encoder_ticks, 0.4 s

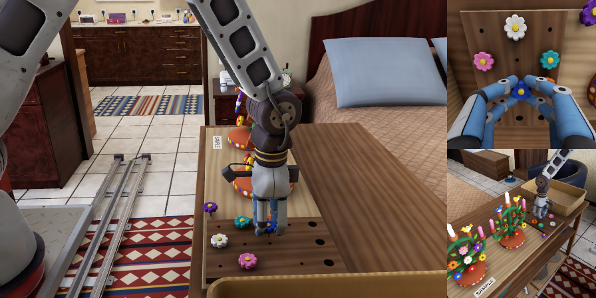R joints -17 32 117 2 29 -75, 759 147 67, 1 2 -100, 0 100 2, 8, tips 19 -12 145, 18 12 145, -18 13 145, -18 -14 145. Torso joints 386. Base. Camera 652 -432 512, 3 90 -42, 100 -4 -1
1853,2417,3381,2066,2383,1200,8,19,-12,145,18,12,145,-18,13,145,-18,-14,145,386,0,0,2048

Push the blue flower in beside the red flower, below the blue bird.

1772,2320,3522,2244,2169,1112,0,18,-4,141,18,-2,139,-18,-1,139,-18,2,138,386,0,0,2048
